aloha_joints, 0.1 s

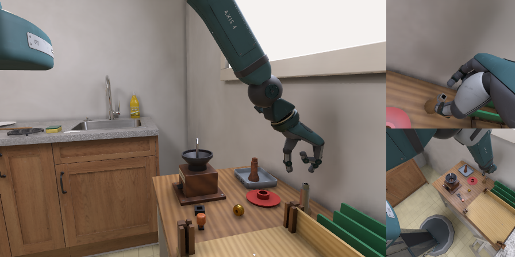R joints 14 78 68 -5 15, 733 -142 973, 7 14 -99, 90 -43 0, 24, tips 15 19 125, 16 74 125, 6 43 74. Torso joints 936. Base. Camera 271 -562 1189, 35 92 -19, 93 -36 -1
[0.242, 1.369, 1.189, -0.080, 0.261, 0.25, 0.015, 0.019, 0.125, 0.016, 0.074, 0.125, 0.006, 0.043, 0.074, 0.936, 0.000, 0.000, 0.000]

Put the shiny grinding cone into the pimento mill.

[0.258, 1.373, 1.181, -0.072, 0.242, 0.25, 0.015, 0.020, 0.125, 0.016, 0.074, 0.125, 0.006, 0.043, 0.074, 0.936, 0.000, 0.000, 0.000]
